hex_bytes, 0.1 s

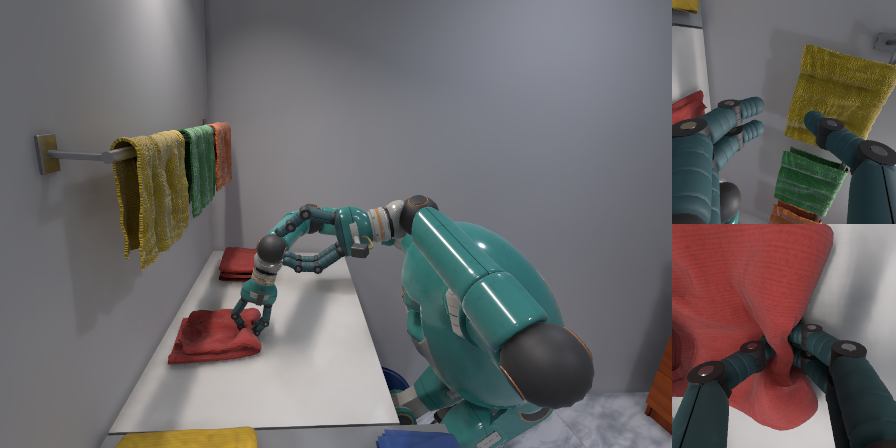R -192 556 841, -24 97 -2, 95 24 21, 0, tips 0 -13 145, 12 5 147, -12 4 147. L -69 227 607, -96 26 -8, -25 -96 -12, 35, tips 0 26 146, 12 -25 147, -12 -26 147. Base. Camera 1356, 2 29 96, 100 -6 0

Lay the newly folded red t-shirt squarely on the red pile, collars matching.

8047E77B68118077FEFFF800800800800800800800800800800800800800800800B9D800800800800800800800800800800800800
